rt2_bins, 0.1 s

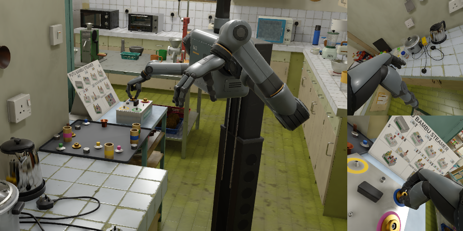R 206 -684 105, 4 -2 -100, 83 -56 5, 10, tips 17 33 123, 25 58 124, 6 60 123, -13 42 57. L 379 479 455, 0 -1 -100, -100 0 0, 96, tips 17 13 122, 29 -106 123, 6 -107 125, -18 -107 121. Base. Camera 878 1476 791, -38 -87 -33, -92 38 5

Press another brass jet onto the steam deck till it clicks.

0 128 128 132 128 128 128 255 128 128 128 128 128 128 128 128 128 128 128 128 128 128 128 128 128 128 0 128 128 128 128 128 128 128 128 128 128 128 128 128 128 128
